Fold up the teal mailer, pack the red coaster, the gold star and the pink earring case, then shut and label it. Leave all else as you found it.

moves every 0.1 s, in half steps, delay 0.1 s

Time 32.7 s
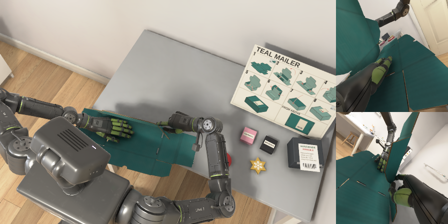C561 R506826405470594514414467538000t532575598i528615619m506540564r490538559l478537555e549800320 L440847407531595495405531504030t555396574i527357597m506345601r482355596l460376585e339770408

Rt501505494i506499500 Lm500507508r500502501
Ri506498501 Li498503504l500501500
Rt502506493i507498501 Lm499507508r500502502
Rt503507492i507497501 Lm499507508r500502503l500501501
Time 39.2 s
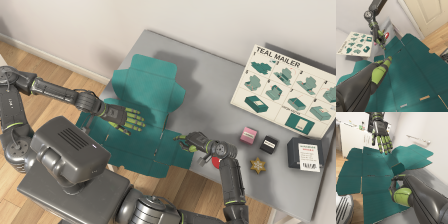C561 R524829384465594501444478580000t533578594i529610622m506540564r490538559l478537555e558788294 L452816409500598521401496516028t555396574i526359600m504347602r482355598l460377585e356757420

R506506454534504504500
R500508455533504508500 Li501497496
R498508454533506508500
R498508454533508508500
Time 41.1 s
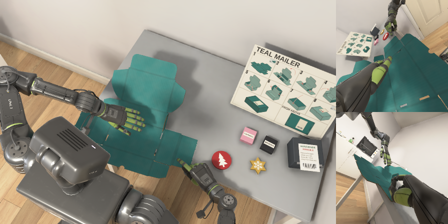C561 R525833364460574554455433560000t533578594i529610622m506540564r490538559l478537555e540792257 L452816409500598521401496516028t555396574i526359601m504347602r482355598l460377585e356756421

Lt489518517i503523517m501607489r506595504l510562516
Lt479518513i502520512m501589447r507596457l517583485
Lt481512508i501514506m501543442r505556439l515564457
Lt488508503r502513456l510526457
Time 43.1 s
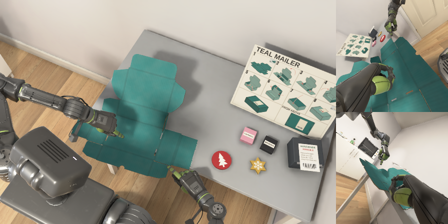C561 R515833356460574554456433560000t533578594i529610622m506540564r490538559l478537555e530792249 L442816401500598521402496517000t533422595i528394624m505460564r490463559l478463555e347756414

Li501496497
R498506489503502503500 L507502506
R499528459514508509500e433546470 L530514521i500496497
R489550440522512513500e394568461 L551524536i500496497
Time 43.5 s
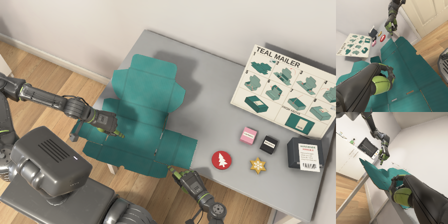C561 R515833356460573555457432559000t533578594i529610622m506540564r490538559l478537555e528793248 L443817402500598521402496517000t533422594i528394624m505460564r490463559l478463555e347757414

R456558449518512512500 L560528542500498500500i500496497
R425558468512510509500 L556532542i501496497
R411552484511508507500 L542544532i501496497
R407548493509508504500e419528494 L526552520i501496497
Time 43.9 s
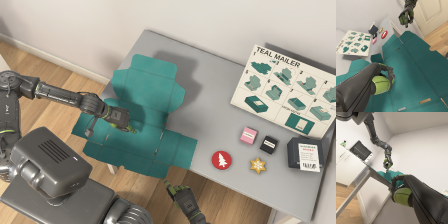C561 R507845346459562567468421553000t533578594i529610622m506540564r490538559l478537555e506806242 L456823411499598521401496516000t533422594i528394624m505460564r490463559l478463555e360760418

R407542503507506504500e430524500 L510548509
R412532519505504503500e439526508 L500538502500500498500
R422516544e458528521 L496520499i501496497
R432504562e477530530 L496518501i501496497
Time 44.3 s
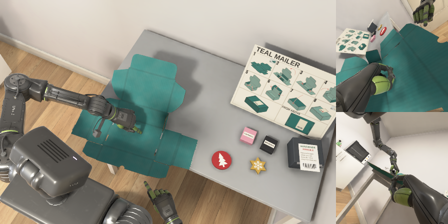C561 R487854347461556573473417549000t533578594i529610622m506540564r490538559l478537555e490812242 L459832413501598521401498516000t533422594i528394624m505460564r490463559l478463555e363765418

R438498572e484530535 Li502497497
R449488562500502500500e487524528 Li502497496
R470460534500506500500e494502501 Li502497496
R490438510500508498500 Li502498497
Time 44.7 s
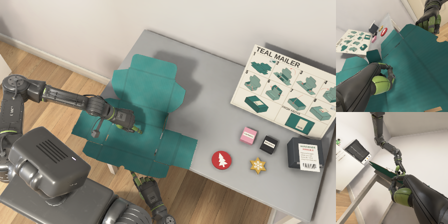C561 R472854361462556574473417549000t533578594i529610622m506540564r490538559l478537555e485818249 L459832413503598521401500516000t533422594i528391622m505460564r490463559l478463555e362766418

R500428508503510497500i500501499 Li502501499
R507430522503514495500i500502499 Li502501499
R511442540503516495500 Li503502501
R517454553502514492500i499505498
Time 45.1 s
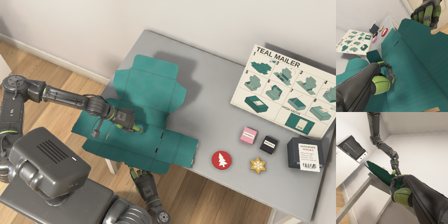C561 R472840364469556577475417550000t533578594i529606623m506540564r490538559l478537555e485815245 L460832413504598521401501516000t533422594i527387617m505460564r490463559l478463555e362766418

R524466565497512485500e577510538 Li504503503
R524478565494508482500e630496552
R524488549489504483500e655474558 Li506508505
R517490535489498487500i497509497e664452571 Li508510505
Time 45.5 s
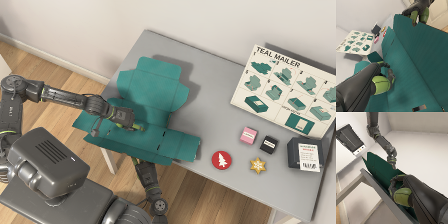C561 R475833376481559578470421553000t533578594i531602624m506540564r490538559l478537555e501817253 L460830414506598521401503515000t533422594i523380615m505460564r490463559l478463555e361766418

R514492528489496487500i496510496e670426590 Li510512506
R524500522485494484500i496511496e656406599 Li512514507
R530502521481492483500l501500499 Li513516508
R530502521479490485500i498508497 Li513518509
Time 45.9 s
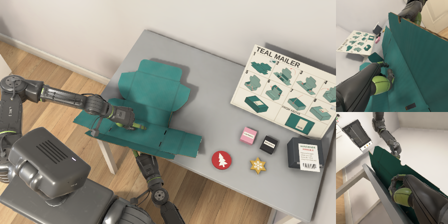C561 R477832381486567573460429557000t533578594i528608621m506540564r490538559l478537555e533804269 L460830415507598521401504514000t532421593i521377614m505460564r490463559l478463555e361766418

R525504516482492490500 Li514521509
Lt501502503i515522510
Rl500501500 Lt501503503i515524510
Ri498502499 Li516526510
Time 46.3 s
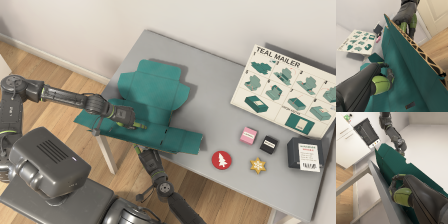C561 R480832382488573567452437561000t533578594i529614620m506540564r490538559l479537554e544793278 L460830415507598521401505513000t532421593i520377615m505460564r490463559l478463555e361766418

Lt501503503i516528510
Ri498501500 Li517529510
Ri498500500 Li517531510
Li517533510
Ri498498501l500499500 Li518534510
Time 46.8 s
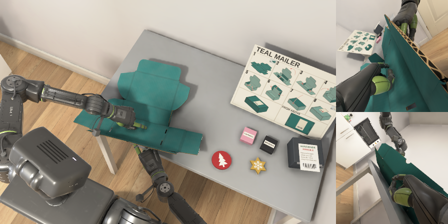C561 R480832382488574567452437561000t533578594i529613620m506540564r490538559l478538554e544793279 L461829415508597521401505513000t533422595i521379616m505460564r490463559l478463555e361766418

Ri498498501 Li517535510
Li517536509
Ri499499500 Li516537509
R510500509 Li516538509
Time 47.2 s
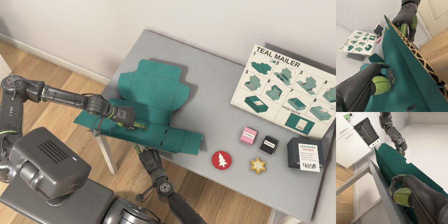C561 R480832382488574567452437561000t533578594i528610621m506540564r490538559l478537554e544793279 L461829415508597521401505513000t533423596i520380617m505460564r490463559l478463555e361766418

R508500508497500503500i499500500 Li516539509
R504500499504504509500l499501501 Lt500500499i515539509
R500500490511508517500i499501500e457540445 Lt500499499i515540508
R504504481511510517500i499503499e454532440
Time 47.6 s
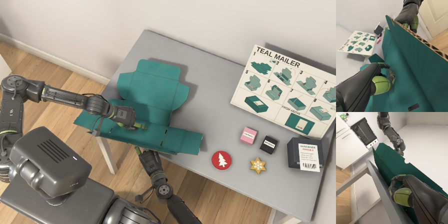C561 R480832382487571570456433560000t533578594i528607622m506540564r490538559l478538554e541796276 L462829415509597521401506514000t533423596i521381618m505460564r490463559l478463555e361766418

R511504478509510514500e479508458 Lt499499499
R511504478509508514500e501488480 Li512539507
R509502479511506515500l501500500e509482490 Li510539507
R521502470511504515500i497511496e520466492 Li508539506
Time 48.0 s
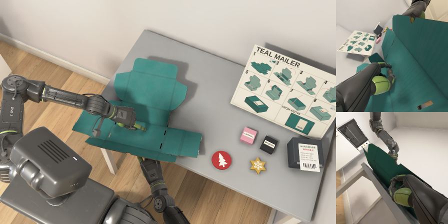C561 R481834376484563576467424556000t533578594i530602624m506540564r490538559l478538555e536799266 L462829415508598520401505514000t532422595i530385619m505460564r490463559l478463555e361766418

R543510456509500516500i497513495
R560512452502494509500i496514495
R567506458493486494500i496514495
R565502466487484485500 Li494533506
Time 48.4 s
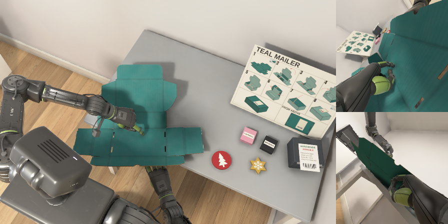C561 R489837367478561576469421553000t533578594i528605623m506540564r490538559l478538555e542789265 L461830413508598519401505515000t532422595i541392620m505460564r490463559l478463555e362766418

R564500474485484478500i498513495 Li492532505
R560500479483482474500 Li491531505
R560502481482482473500i498509496 Li492529505
R548502486486488480500i499507496 Li492526504
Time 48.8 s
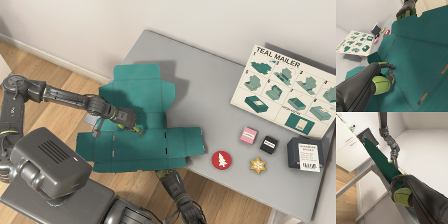C561 R502838360480573566449435556000t533578594i528614620m506540564r490538559l478538555e549772265 L461831413506598519401503516000t532422595i538398623m505460564r490463559l478463555e362766418

R526500496 Li493523503
R510498502498500498500i499503498 Li492523503
R503498503i499500500
Ri499499501 Li493522503
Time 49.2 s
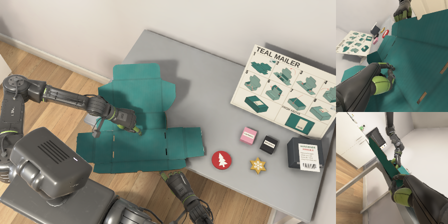C561 R507839358483577562442441557000t533578594i528616618m506540564r490538559l478538555e550766264 L461831412506598519401503516000t532422595i535399624m505460564r490463559l478463555e362766418

Ri500499501 Li493521503
Li493519503
Ri500501500
Ri500501500 Li496516502
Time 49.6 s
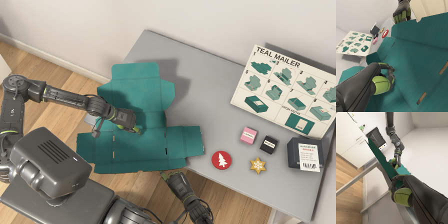C561 R507839358483577562442441557000t533578594i528613620m506540564r490538559l478538555e550766264 L461831412505598519401502517000t532422595i531401625m505460564r490463559l478463555e362766418

R500504498i500499500 Li496515502
R504520484 Li496514502
R509530469 Li496512502
R519528453 Li496511502
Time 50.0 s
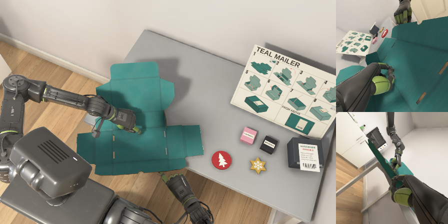C561 R508842356483577562443441557000t533578594i529610621m506540564r490538559l478538555e550766264 L461831413505598520401501517000t532422595i530401625m505460564r490463559l478463555e362766418

R539520447498500502500 Li496509502
R564506455497500505500i500499500 Li496508502
R582492472496500507500i500498501 Li496506501
R596482491497498512500 Li497505501
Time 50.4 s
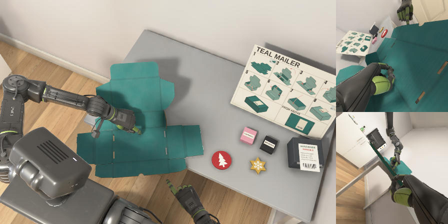C561 R519844345481577561444440557000t533578594i528611621m506540564r490538559l478538555e550761263 L460831412505598520402501517000t532422595i528399625m505460564r490463559l478463555e362766418

R598474512495500513500 Li497504501
R591466531489504512500 Li497504501
R570458551484508509500 Li497502501
R538450576477512503500 Li497501500
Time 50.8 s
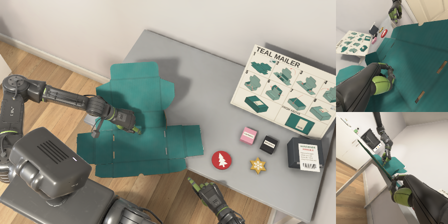C561 R539838348474578557450439561000t533578594i528610622m506540564r490538559l478538555e550759263 L460831412504598520402501518000t532422595i528398624m505460564r490463559l478463555e362766418

R512448589471516500500 Li497500500
R501452586474516498500 Li498499500
R498458580476514497500 Li498498499
R498468582478512497500 Li498497499
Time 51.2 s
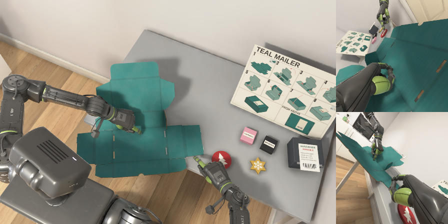C561 R542828365480588543457452577000t533578594i528610622m506540564r490538559l478538555e551759265 L460832413504598520402501518000t532422595i528396623m505460564r490463559l478463555e362766418

R495480585479510495500e513532550 Li498496499
R490490590479510493500 Li499496499
R487494604479508491500 Li500497499
R485498609478506489500 Li501498499
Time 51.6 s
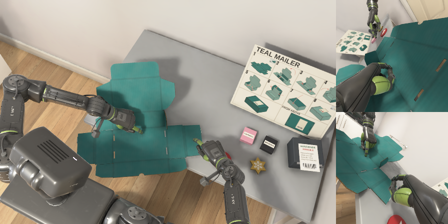C561 R541824383486594530462467586000t533578594i528610622m506540564r490538559l478538555e553766275 L460832413503598520401500517000t532422595i526391622m505460564r490463559l478463555e362766418

R483504609478506489500
R485504593482508490500 Li502500500
R492502552489504493500
Li502501501
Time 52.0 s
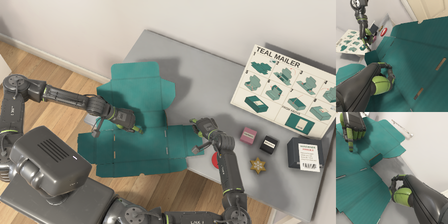C561 R538825405493598516464482591000t533578594i528610622m506540564r490538559l478538555e554771300 L459832414503598520401500517000t532422595i528388620m505460564r490463559l478463555e362766418

Li501502501
hold
Li501503501
hold
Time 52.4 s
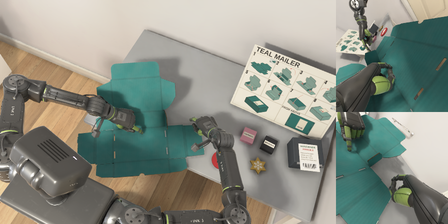C561 R538825405494599516464483592000t533578594i528610622m506540564r490538559l478538555e554771302 L460832414503598520401500516000t532422595i528389621m505460564r490463559l478463555e362766418

Li502503501
R500500500 L497512497
hold
Li502503501
Li502503501
R498500498
R498520510498502500500 L495498497i502504502
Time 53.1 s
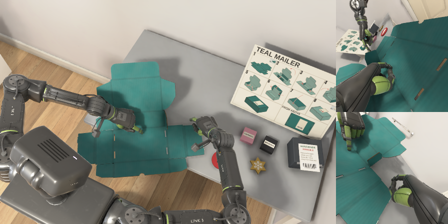C561 R538825405494599516464483592000t533578594i528610622m506540564r490538559l478538555e554771302 L460832414503598520401500516000t532422595i529389621m505460564r490463559l478463555e362766418

R498546528494502499500 L495480497
R496554526494502499500 L476476505496506507500
R496544507 L449486515486514507500i499500500
R497524495500500498500 L441500523485514505500i498498499
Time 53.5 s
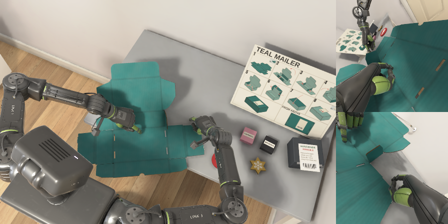C561 R538834409494599513465486593000t533578594i528610622m506540564r490538559l478538555e552775308 L458830414500598519402497518000t532422595i531393623m505460564r490463559l478463555e361763418

L454508529489510502500
R498506489 L473510527i499498499
R500506482i501497501 L490504518
R503504470 L498500516500502500500
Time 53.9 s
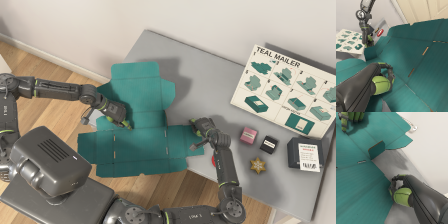C561 R538836408495599514465485592000t533578594i528613620m506540564r490538559l478538555e552776307 L448831419499599511403497526000t532422595i529391622m505460564r490463559l478463555e354762416

R505502458i502495502 L503498521498504502500e511494505
R509502453i501493502 L508498527498504502500
R508502455i501493503 L511498531498506502500
R506502454i500492503 L513500532496506501500
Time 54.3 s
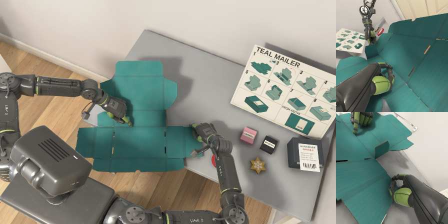C561 R539837401495599514465485592000t533578594i530614620m506540564r490538559l478538555e553775300 L449831424499600510404496528000t532422595i529390621m505460564r490463559l478463555e356762417

R502504453 L515500534496506501500
R501504453i499491503 L517498533496506501500
R499504452 L520500531496506501500
R497504458i499491503 L518500529
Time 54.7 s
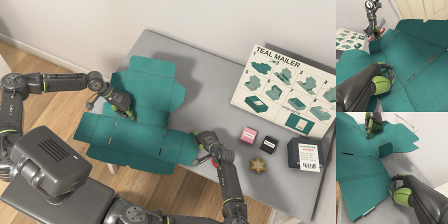C561 R540836392495599514465485592000t533578594i530612620m506540564r490538559l478538555e554772292 L452831432498600506406497533000t532422595i529390621m505460564r490463559l478463555e362764418

R496504462i499491503 L517498524498504500500
R496504474 L511498515
R497504487
Ri499491503
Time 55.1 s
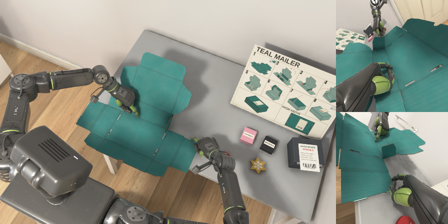C561 R540836386495599514465485592000t533578594i529611621m506540564r490538559l478538555e554770286 L456832437498600504407497536000t532422595i529390621m505460564r490463559l478463555e368766419

R497504493i500491503
hold
R500480500500498500500i500491503 L503486480500500502500
R501446506505496503500 L506472454e495476503
R487444485517494508500i500497501 L511470433495502503500e498478502
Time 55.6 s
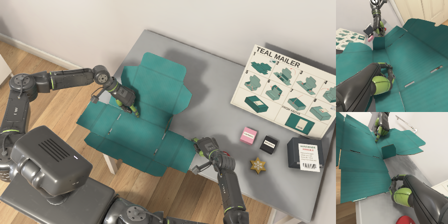C561 R540835386494599514465485592000t533578594i528606623m506540564r490538559l478538555e554770285 L456831435498600504407497536000t532422595i529390621m505460564r490463559l478463555e368766419

R465474447526494512500i501505498 L513482425491506504500e510490502
R460496431528494513500i501507498 L514494431491506504500e514494503
R467502439522494509500i500506498 L510502447491506502500
R471502448521496509500 L509504459491506502500
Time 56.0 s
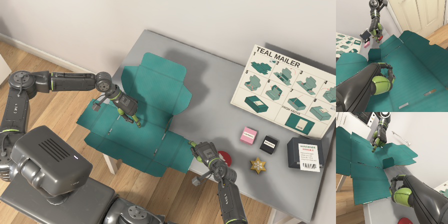C561 R534828378486594530462467587000t533578594i529607622m506540564r490538559l478538555e553765273 L459827420495600499408496539000t532422595i529390621m505460564r490463559l478463555e369762420

R472504453518496510500 L507510469493504503500
R472506453517496508500 L502516482
R471506454517496508500 L499520494
R471506454519496508500 L498522500
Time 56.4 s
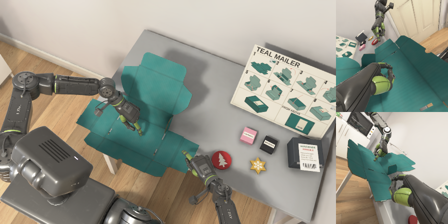C561 R528829368479588542462453580000t533578594i529609621m506540564r490538559l478538555e551760265 L461829413494600495409496542000t532422595i529390621m505460564r490463559l478463555e371764420

R465512445522496509500 L498524500
R456520431526498512500 L498528500
R450530425528502513500 L496528499
R443540425528504513500
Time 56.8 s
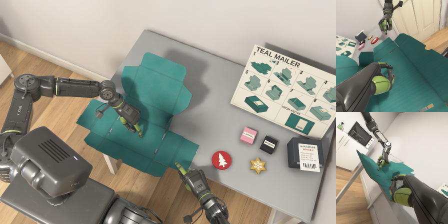C561 R520832356471578555465438570000t533578594i528609621m506540564r490538559l478538555e550756263 L462833414496600495409498542000t532422595i530390621m505460564r490463559l478463555e372767419

R432546437526506512500e492556492
R419548459520508511500e482578488 Li499502501
R411548477515508507500e473590484 Li498503501
R405546493511506505500
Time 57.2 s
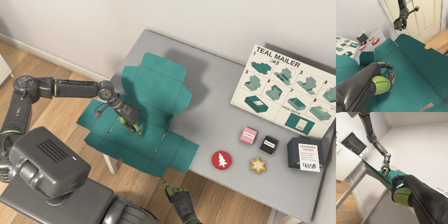C561 R505841343469564570474423558000t533578594i528609621m506540564r490538559l478538555e548768261 L461834414498600493409501542000t532422595i530389620m505460564r490463559l478463555e371768419

R404542507509506504500 Li498503502
R408534524507508504500 Li498503502
R418524543504506501500 Li498503502
R432508562502504498500
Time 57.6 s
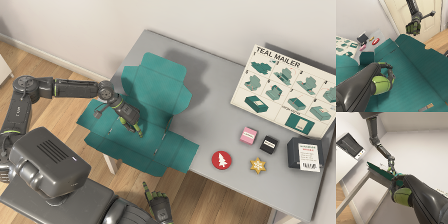C561 R484850344471557577480418553000t533578594i528609621m506540564r490538559l478538555e539789258 L462834414498600493409501542000t532422595i529389621m505460564r490463559l478463555e371768419

R442498575
R443498577500502500500
R456488566e466548521
R481466539498502498500e490514508 Li497503501
